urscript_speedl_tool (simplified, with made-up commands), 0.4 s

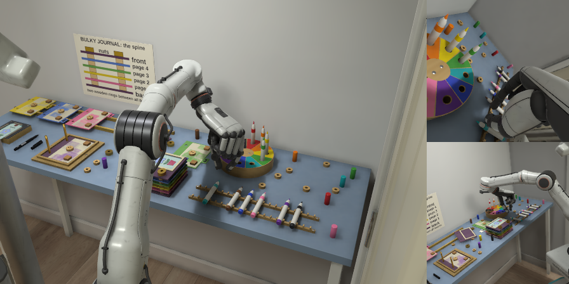R 28 731 1070, -8 96 -28, 88 -6 -46, 0, tips 29 47 177, 30 81 176, 8 57 90, -14 54 83, -31 53 78. Base. Camera 811, 0 52 86, 100 0 0

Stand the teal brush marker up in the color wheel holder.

speedl(in_tool([-0.037, -0.028, 0.051, 0.06, -0.42, -0.20]), a=5)
rq_move(253)
set_thumb([0.000, 0.000, 0.000])
set_index([0.000, 0.000, 0.000])
set_middle([0.000, 0.000, 0.000])
set_ring([0.000, 0.000, 0.000])
set_little([0.000, 0.000, 0.000])
set_base([0.000, 0.000, 0.000])
